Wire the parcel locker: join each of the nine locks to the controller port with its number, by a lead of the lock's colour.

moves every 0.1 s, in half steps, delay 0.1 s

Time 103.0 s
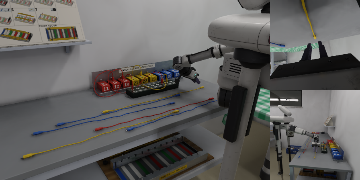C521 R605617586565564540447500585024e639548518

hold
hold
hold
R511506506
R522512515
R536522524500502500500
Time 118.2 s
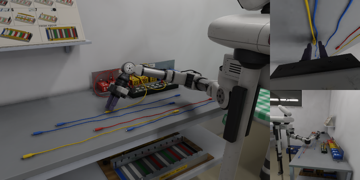C521 R469625502457582462565500424024e583597532

Re503500500
R499506499
hold
R500500500500500500476
hold
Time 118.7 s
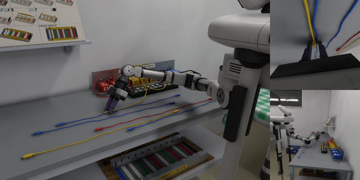C521 R469627501457582462565500424024e582597532

hold
hold
hold
hold
hold
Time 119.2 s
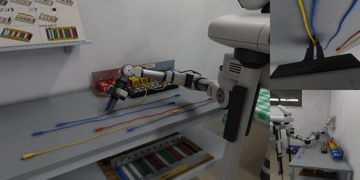C521 R469627501457582462565500424011e582597532

hold
R500486500503498500500
R500468500507496499500
R499442501513492499500
R497422506518488499500
R493408515524484496500e465418498
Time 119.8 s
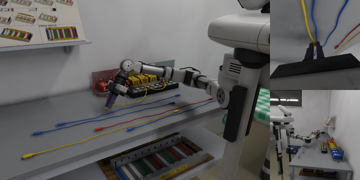C521 R469617502459585467569505428011e580589533

R488400528530480494500e462406492
R484402538533478494500e452404485
R482408545534478495500e459414481
R483412549534480495500
R486418552534480495500
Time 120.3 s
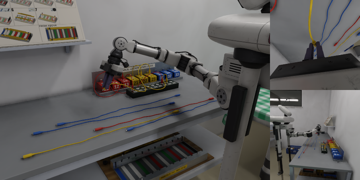C521 R465593511468593485581519445011e569567529

R495430552533478494500
R506442555533478494500
R521452560534478495500
R531460562534478495500e524458496
R541472563534480495500e538464502
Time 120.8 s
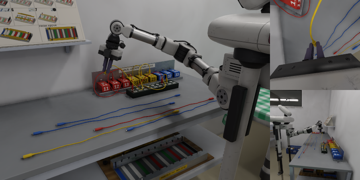C521 R467578525473596507591528469011e568555525

R548480562533480494500e548474507
R557486562533478494500e558484511
R564490564533478494500e568488513
R571498565533480494500e580494515
R576502565531480495500e587496513
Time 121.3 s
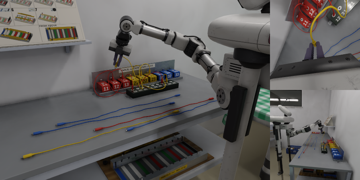C521 R482575541474592530596529495011e583550528

R579504566533478494500e593500511
R580506567533478494500e596506508
R579506566533478494500e598508504
R579506566531480495500e599512500
R581506564531480495500e598516495
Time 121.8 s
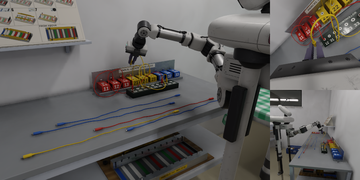C521 R502576558470582550595522521011e607551530

R581506564533478494500e601520490
R579506566534478495500e599524485
R579508566534478495500e600528480
R579516563533480494500e600538477
R576530560531480495500e591544474
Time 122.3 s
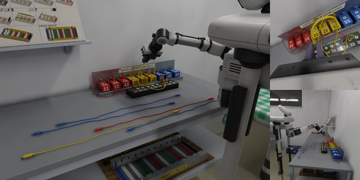C521 R522579574463566565590508543011e632558526

R564558547527484496500e581554475
R549584531520488498500e564564480
R528600512e540564490
R511602500e520560498
R504590496500500500500e508550500
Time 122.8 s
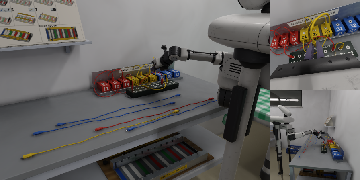C521 R532599581458557570586500551011e646573522

R502572496
R501554499
R500540497
R499522499
hold
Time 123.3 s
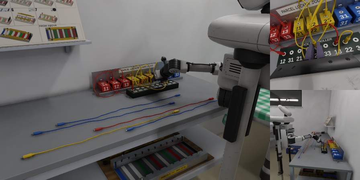C521 R533612581458557570586500551011e646581522

R500500500
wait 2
R499510501500498497500
R497518506
R493520513
R491512517
